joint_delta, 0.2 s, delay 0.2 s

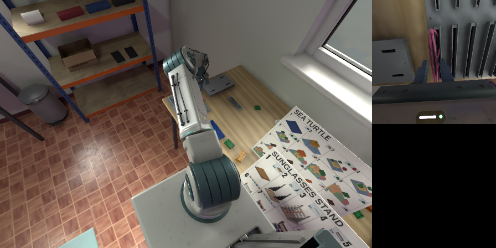R joints 13 79 -36 60 45 53 -54, 628 -325 50, 0 0 -100, -3 100 0, 25. Torso joints 593. Base. Head -29 57. Camera -15 116 868, 47 -26 -84, -49 -87 0

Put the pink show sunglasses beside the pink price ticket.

R494500503506500495503494 B500500500 E500500
